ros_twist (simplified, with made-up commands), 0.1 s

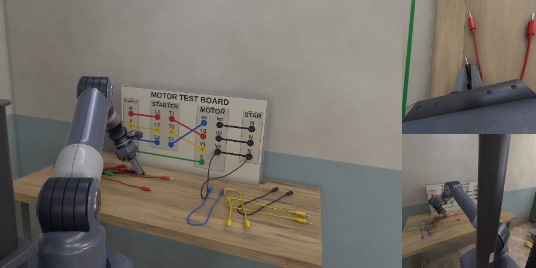R 639 155 16, 14 -48 -87, -96 -29 0, 12. Base. Camera -459 -458 503, 92 30 -25, 32 -94 5

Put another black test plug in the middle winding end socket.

twist: {linear: {x: -0.004, y: 0.005, z: 0.021}, angular: {x: 0.00, y: 0.00, z: 0.00}}
gripper: {position: 0.000}
cmd_vel: {linear: {x: 0.000, y: 0.000}, angular: {z: 0.00}}
